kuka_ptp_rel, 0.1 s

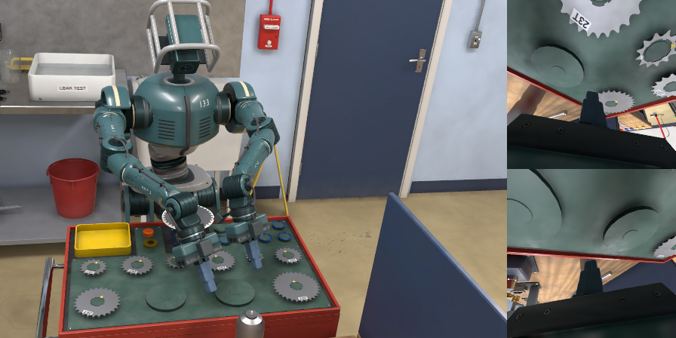R joints 89 10 -94 35 91 -51 4, 751 -107 1024, 54 23 -81, -38 93 0, 0. L joints 97 -7 -115 36 89 -69 67, 690 38 1025, 44 18 -88, -36 93 0, 0. Torso joints 437. Base. Camera 1816 -501 1898, -82 37 -43, 37 93 9

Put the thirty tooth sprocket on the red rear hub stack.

R: PTP_REL {A1 -0.12, A2 -0.43, A3 0.11, A4 -0.80, A5 0.15, A6 -0.06, A7 -0.45}
R: GRIP(0.4)
L: PTP_REL {A1 -0.19, A2 -0.12, A3 0.04, A4 -0.50, A5 0.07, A6 0.05, A7 -0.35}
L: GRIP(0.4)
SET_base({forward 1.8, left 11.1, turn_left 0.00})
